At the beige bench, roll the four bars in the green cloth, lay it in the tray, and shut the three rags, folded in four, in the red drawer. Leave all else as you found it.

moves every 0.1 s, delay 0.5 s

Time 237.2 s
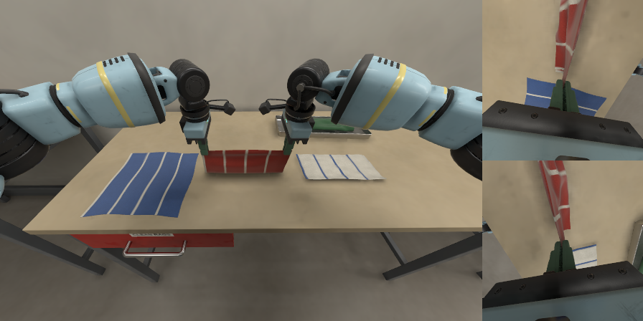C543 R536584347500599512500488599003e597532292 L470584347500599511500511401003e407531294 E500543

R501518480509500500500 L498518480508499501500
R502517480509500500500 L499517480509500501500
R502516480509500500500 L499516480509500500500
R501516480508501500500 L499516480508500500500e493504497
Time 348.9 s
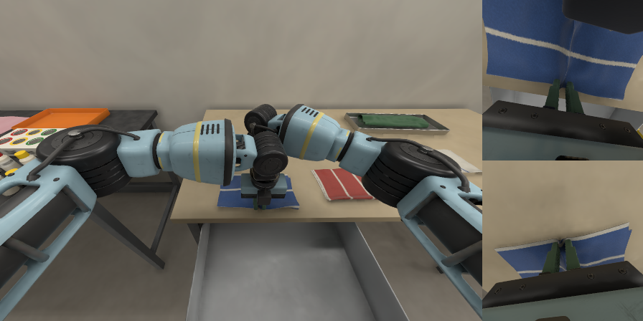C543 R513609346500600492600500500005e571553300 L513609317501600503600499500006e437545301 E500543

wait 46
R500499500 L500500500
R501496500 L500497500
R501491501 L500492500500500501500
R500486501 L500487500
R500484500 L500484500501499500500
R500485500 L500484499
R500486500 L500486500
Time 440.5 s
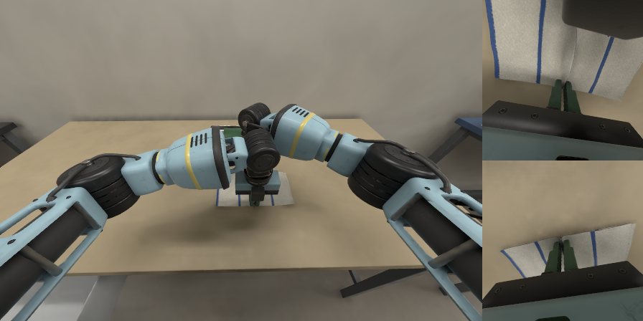C543 R509609348500600491600500502005e565554300 L509609320500600504600500501005e434560299 E500543

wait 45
R500500500 L500500500
R500497500 L500496500
R500492501 L500491500
R500486500500501500495 L500487500
R500484500 L500484500
R500485500 L500484500500500501500e501488502
R500486500 L500486500
R500488500 L500489500
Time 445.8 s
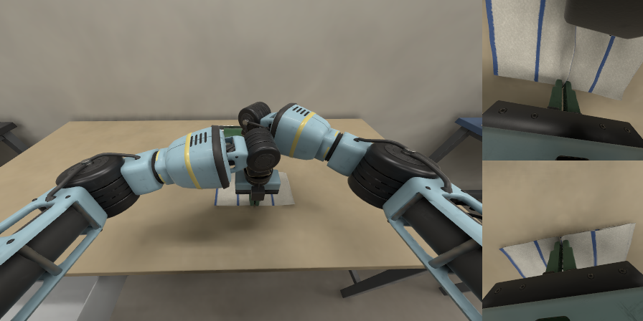C543 R509607348500600491600500502004e565553300 L509607320500600503600500501005e434559299 E500543

R500492500 L500492500
R500495500 L500495500
L500497500
hold
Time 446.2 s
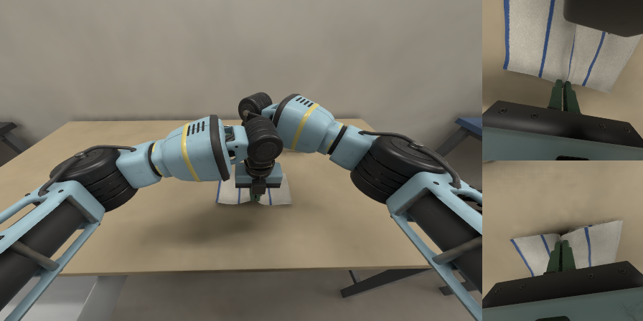C543 R509600348500600491600500501003e565550300 L509600320500600504600500501005e435555300 E500543

hold
hold
R500502500 L500502500
R500504500 L500505500
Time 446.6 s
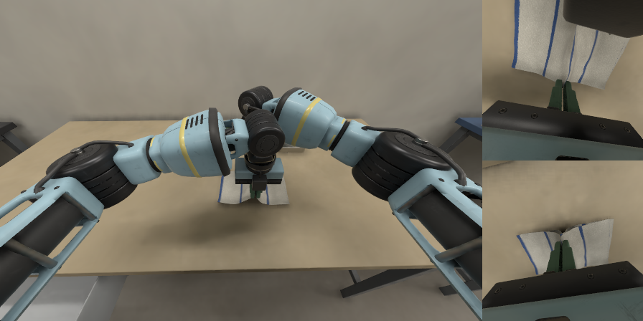C543 R509598348500600491600500501003e565548301 L509598320500600503600500501005e435553300 E500543

R500508500 L500508500
R499510500 L500510500501500500500
R500511500501499500500 L500511499
R500509500 L500510499
R500507500500500500500 L500507500
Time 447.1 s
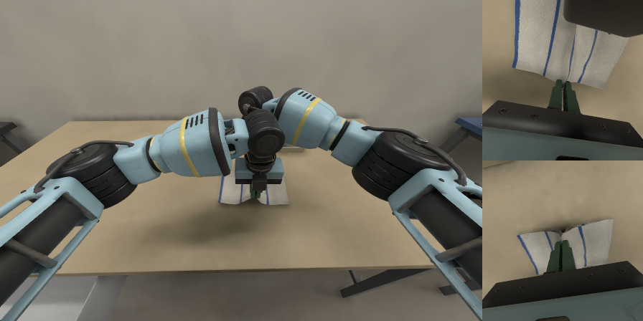C543 R509599348500600491600500501003e565549301 L509598320500600503600500501005e435554300 E500543

R500504500 L500504500
R500502500 L500502500
hold
hold
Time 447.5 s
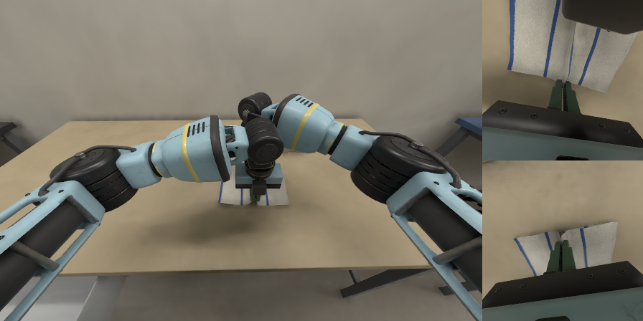C543 R509603348500600492600500502003e565551300 L509603319500600504600500501005e435556299 E500543

R500500500500500500538
hold
hold
hold
hold
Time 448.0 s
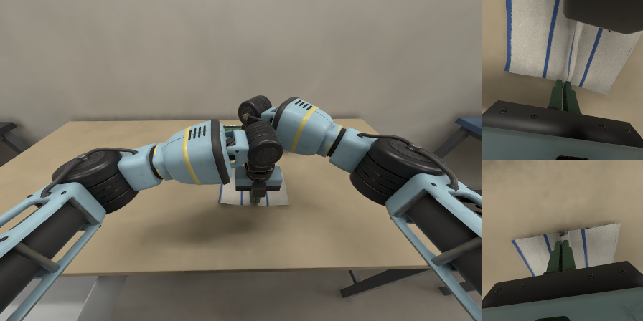C543 R509604348500600491600500501003e565552300 L509604319500600504600500501005e435557299 E500543

hold
hold
hold
R500503500
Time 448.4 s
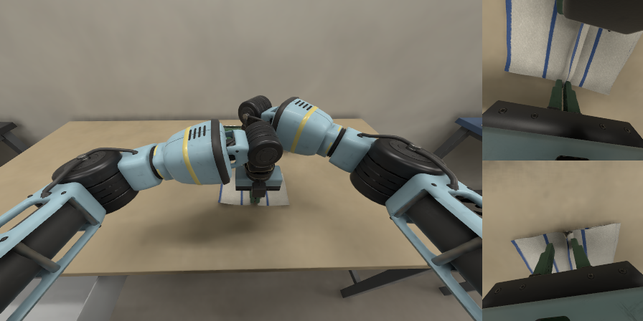C543 R509604348500600491600500501041e565552300 L509604319500600504600500501005e435557299 E500543

R500506500
R501510500
R502511500
R502510500
R501506500
R500503500500500500497
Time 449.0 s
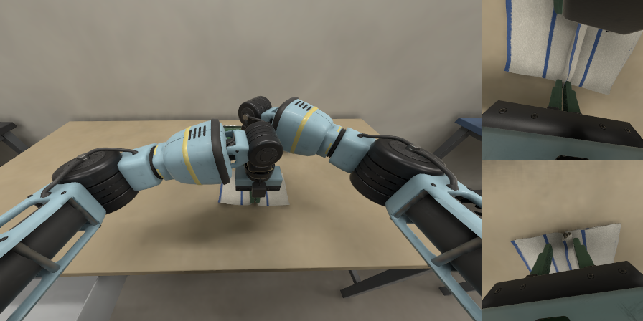C543 R509605348500600491600500501041e565552300 L509604319500600504600500501005e435557299 E500543

R500502500500500500490
hold
R500502500500500500509
hold
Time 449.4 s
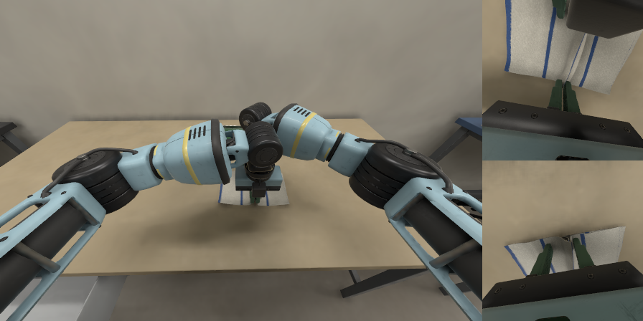C543 R510609348500600491600500501041e566554300 L509604319500600504600500501005e435557299 E500543

hold
hold
R500502500499500500507
hold
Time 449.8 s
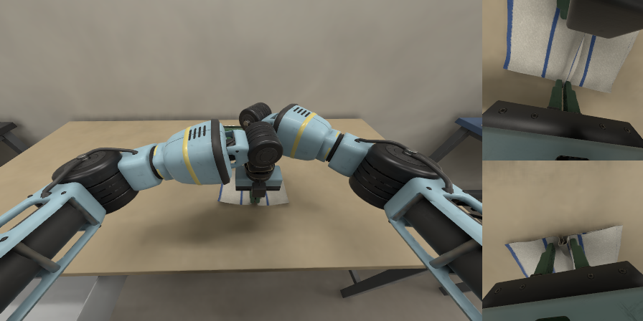C543 R510609348500600492600500502032e566554300 L509604319500600504600500501005e435557299 E500543

R500502500500500500507
hold
R501502500500500500508
hold
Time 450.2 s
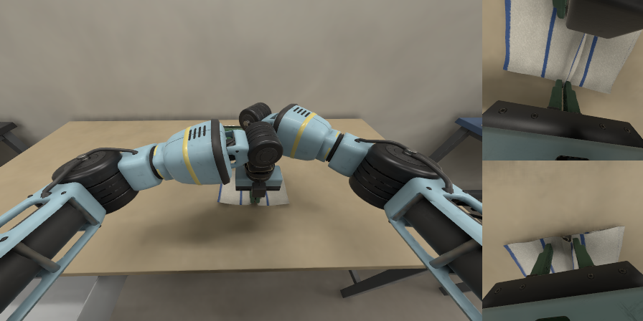C543 R510609348500600491600500502047e565554300 L509604319500600504600500501005e435557299 E500543

R501502500500500500507
hold
R500502500500500500507
hold
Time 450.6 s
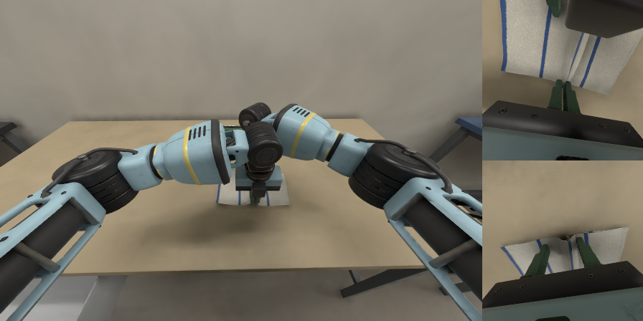C543 R510609348500600491600500502061e565554300 L509604319500600504600500501005e435557299 E500543

R500502500499501500507
hold
R500502500500500500500
hold
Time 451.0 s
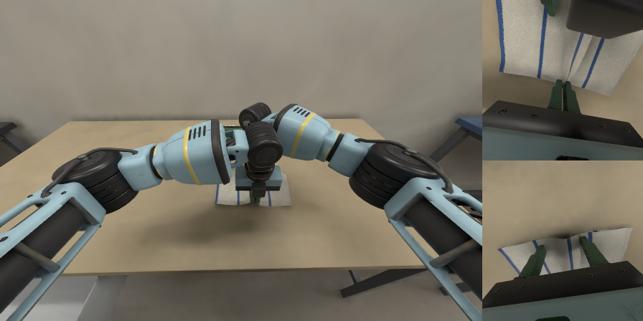C543 R510609348500600492600500502075e566554300 L509604319500600504600500501005e435557299 E500543

hold
R500502500500500500507
hold
hold
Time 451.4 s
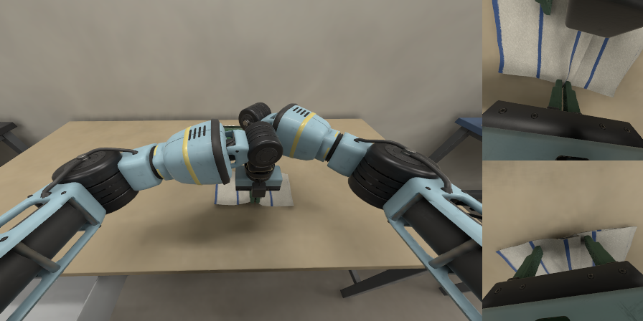C543 R510609348501600491600499501082e565554300 L509604319500600504600500501005e435557299 E500543

hold
R501502500499500501508
hold
R501502500500500500500
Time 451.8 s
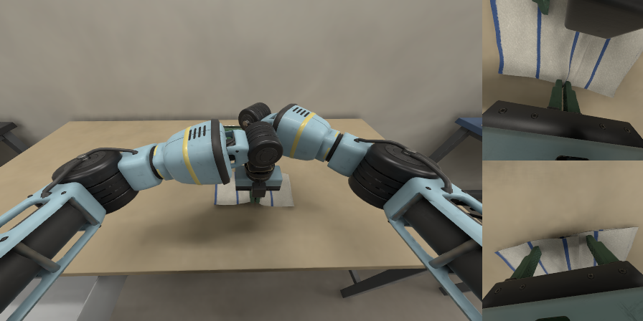C543 R510609348501600492600499502088e565554300 L509604319500600504600500501005e435557299 E500543

hold
R500502500500500500507
hold
hold
hold
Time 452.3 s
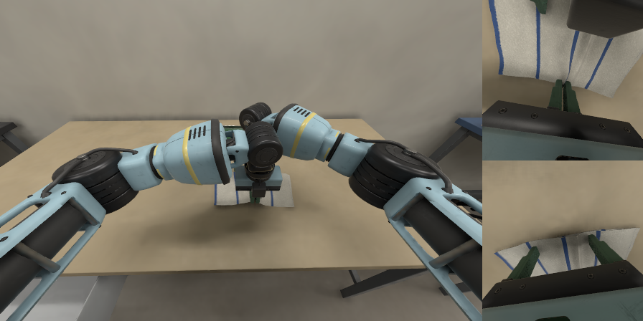C543 R510609348500600491600500502096e566554300 L509604319500600504600500501005e435557299 E500543

hold
hold
R501498500
R501495500499501501500
R501493500
R501493500
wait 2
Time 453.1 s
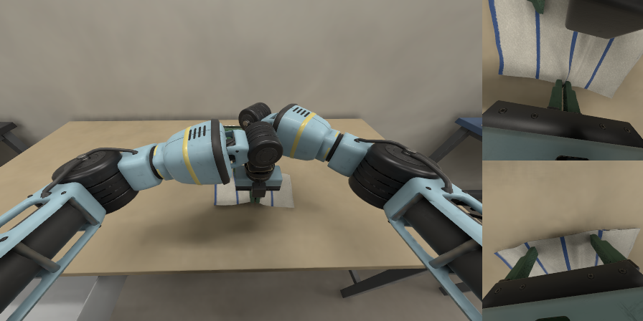C543 R510609348501600491600500502103e566554300 L509604319500600504600500501005e435557299 E500543

hold
R500500500500500500460
R500500500500500500460
R500500500500500500460
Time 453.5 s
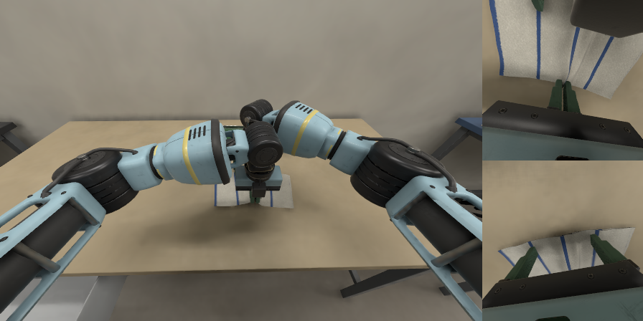C543 R510606348500600491600500501103e566553300 L509604319500600504600500501005e435557299 E500543

R500500500500500500473
hold
hold
hold
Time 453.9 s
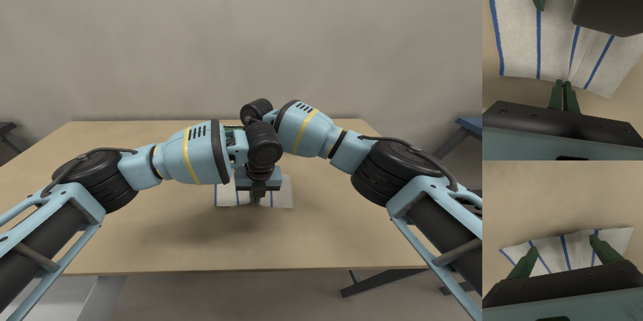C543 R510606348500600491600500501085e566553300 L509604319500600504600500501005e435557299 E500543

hold
R500504499
R499508499
R499509500501500499500
R499506500
R500503500
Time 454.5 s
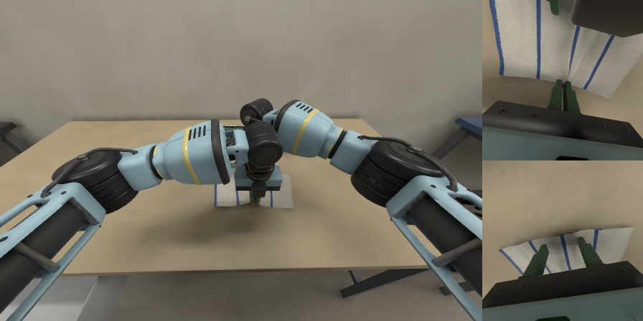C543 R510606348500600491600500501058e566553300 L509604319500600504600500501005e435557299 E500543

hold
hold
R500502500499500500496
hold
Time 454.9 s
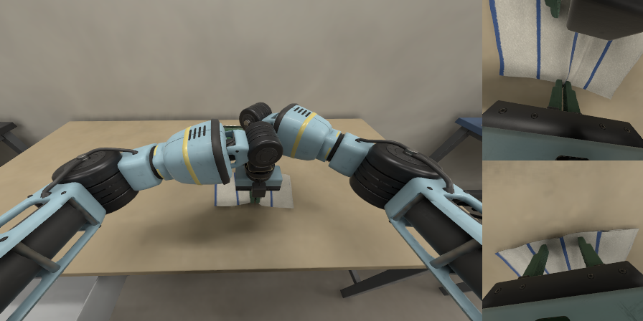C543 R510609348501600491600500501058e566554300 L509604319500600504600500501005e435557299 E500543

hold
hold
R500502500500500500495
hold
hold
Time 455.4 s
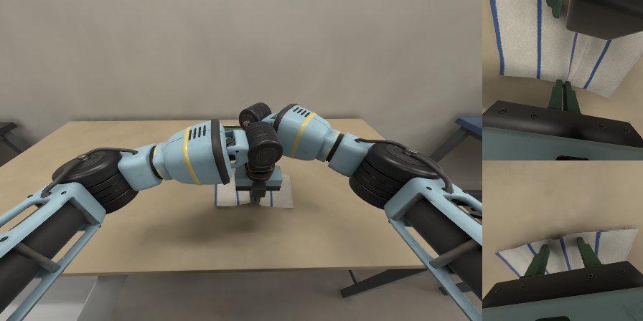C543 R510609348501600491600499501054e566554300 L509604319500600504600500501005e435557299 E500543

hold
R500502500500500500496
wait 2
R500502500500500500496
hold
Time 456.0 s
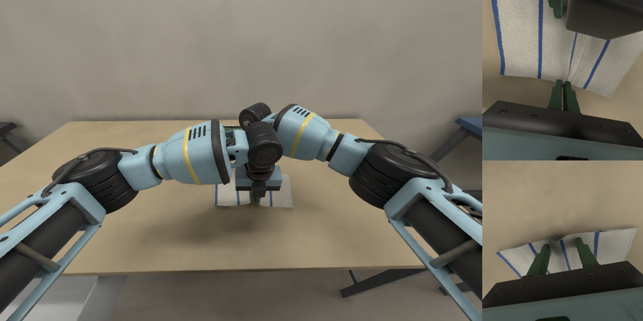C543 R510609348501600491600499501050e566554300 L509604319500600504600500501005e435557299 E500543

hold
R500502500500500500496
hold
hold
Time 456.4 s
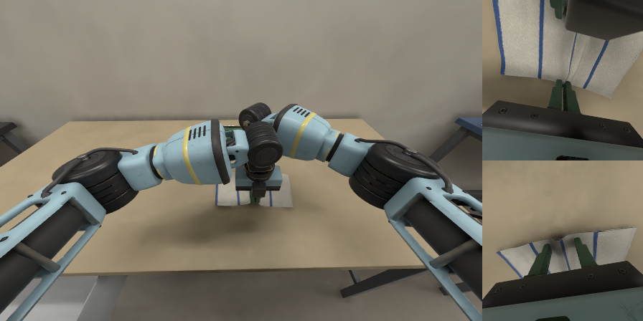C543 R510609348501600491600499501042e566554300 L509604319500600504600500501005e435557299 E500543

R500502500499500500496
hold
hold
hold
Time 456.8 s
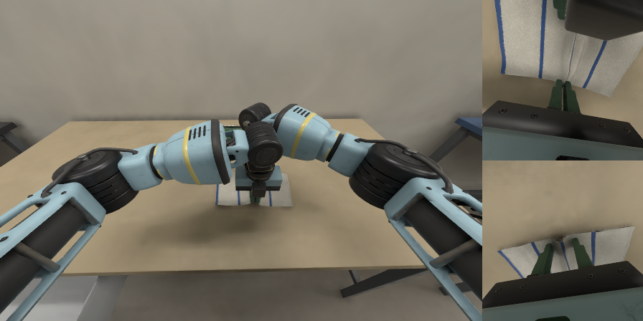C543 R510609348501600492600499501038e566554300 L509604319500600504600500501005e435557299 E500543

R500502500500500500495
hold
hold
hold
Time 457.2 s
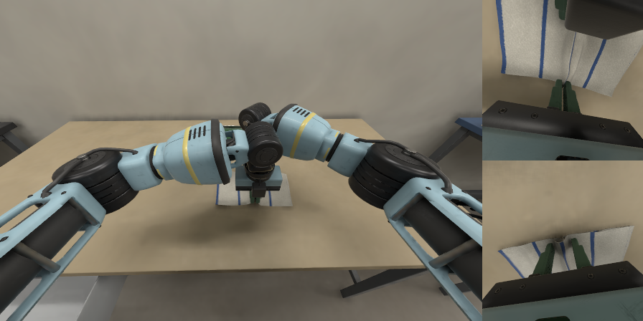C543 R510609348501600491600499501034e565554300 L509604319500600504600500501005e435557299 E500543

R501502500500500500496
hold
hold
hold
R500502500500500500496
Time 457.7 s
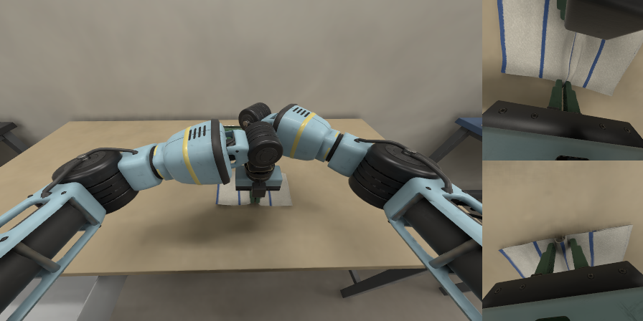C543 R510609348501600491600499501030e565554300 L509604319500600504600500501005e435557299 E500543

hold
hold
hold
R500502500500500500496
hold
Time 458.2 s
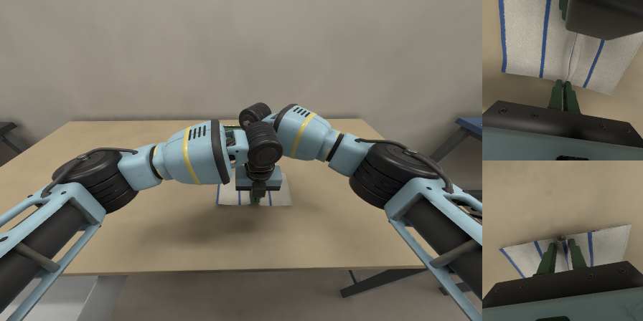C543 R510609348501600491600499501022e566554300 L509604319500600504600500501005e435557299 E500543

hold
hold
hold
hold
R500502500499500500497
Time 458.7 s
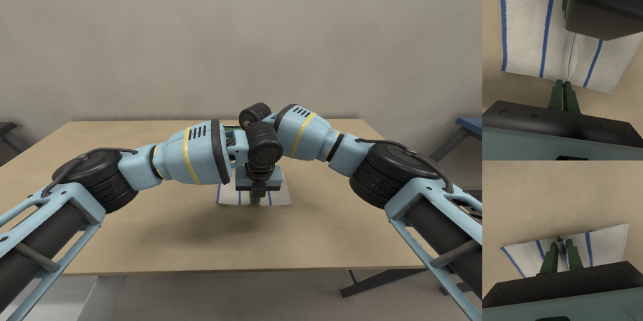C543 R510609348501600492600499501018e566554300 L509604319500600504600500501005e435557299 E500543

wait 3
R501502500500499500496
hold
R500502500500500500500
hold
R500502500500500500493
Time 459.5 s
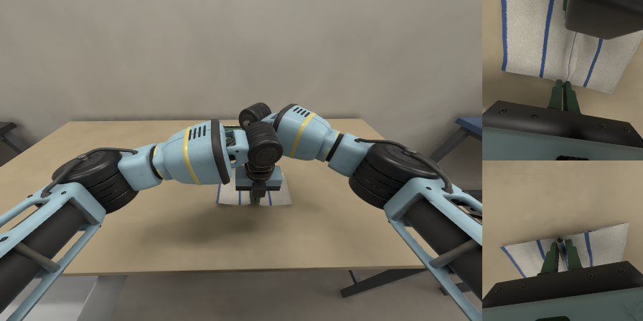C543 R510609348501600491600499501016e566554300 L509604319500600504600500501005e435557299 E500543

R500502500500500500493
R501502500500500500494
R501502500500500500494
R501502500499500500494
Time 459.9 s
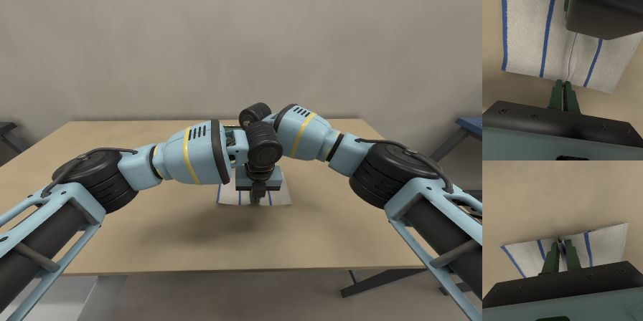C543 R510609348501600491600500501014e566554300 L509604319500600504600500501005e435557299 E500543

hold
R500503500
hold
hold
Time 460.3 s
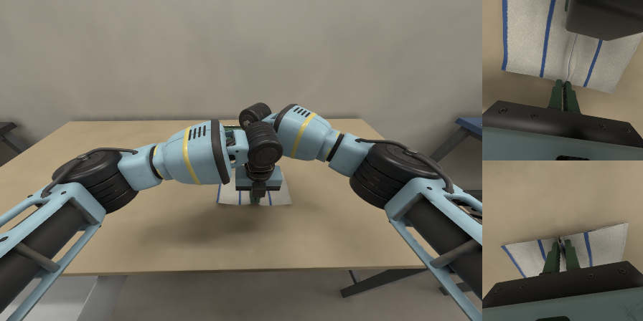C543 R510609348500600492600500501011e566554300 L509604319500600504600500501005e435557299 E500543

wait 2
R500500500 L500498501
R500497500 L500496501
R500493500 L500494500
R500488500 L500492500500501499500
R500485500 L500489500
R500485500 L500488500500500500500
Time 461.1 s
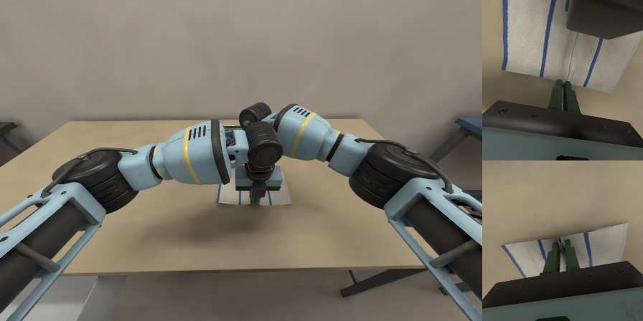C543 R510609348500600491600500501011e566554300 L509604319500600504600500501005e435557299 E500543

R500484500 L500489500
R501484500 L500490500
R501486500 L500491500
R500489500 L500492500
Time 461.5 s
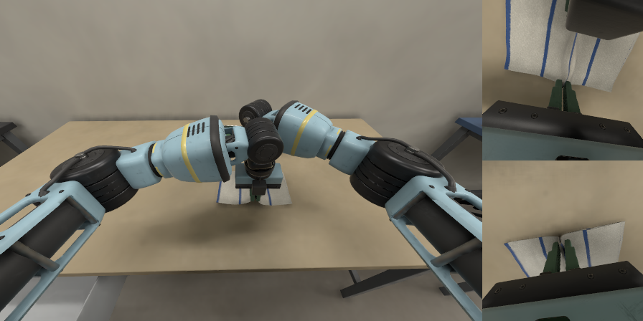C543 R510605348500600491600500501011e566552300 L509601320500600504600499501005e434555300 E500543

R500492500 L500494500
R500496500 L500496500
R500498500
hold
